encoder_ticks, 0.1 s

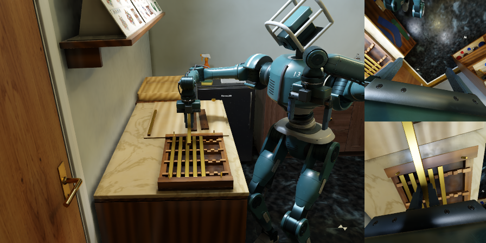R joints 81 57 -76 103 86 -97 -5, 459 -282 118, 0 0 -100, -77 64 0, 15. L joints 122 57 -94 102 -68 108 -132, 410 281 300, -1 0 -100, 0 100 0, 110. Torso joints 378. Base. Camera 1290 758 708, -56 -73 -39, -78 62 -4
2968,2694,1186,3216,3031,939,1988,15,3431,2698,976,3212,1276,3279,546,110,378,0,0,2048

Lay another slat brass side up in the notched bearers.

2986,2604,1164,3202,3031,942,2065,0,3431,2699,976,3212,1276,3279,546,110,378,0,0,2048
